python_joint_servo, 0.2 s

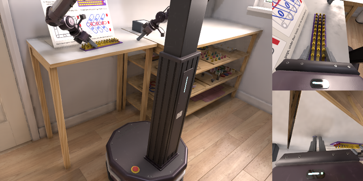R joints -22 -4 27 86 -45 -26 -19, 375 -251 816, 59 32 -74, -48 88 0, 8. L joints 20 16 -20 43 -69 -13 153, 434 87 820, 0 -73 -68, -100 0 0, 50. Torso joints 923. Base. Camera -565 760 1216, 58 -63 -51, -71 -70 7
right.servo_j([-0.389, -0.068, 0.475, 1.504, -0.785, -0.458, -0.330])
right.gripper.move(0.008)
left.servo_j([0.350, 0.279, -0.342, 0.756, -1.200, -0.228, 2.667])
left.gripper.move(0.050)
torso.move(0.923)
base.move(0.000, 0.000, 0.000)

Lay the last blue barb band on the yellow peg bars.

right.servo_j([-0.386, -0.067, 0.475, 1.502, -0.784, -0.463, -0.328])
right.gripper.move(0.005)
left.servo_j([0.345, 0.273, -0.354, 0.741, -1.172, -0.239, 2.653])
torso.move(0.922)
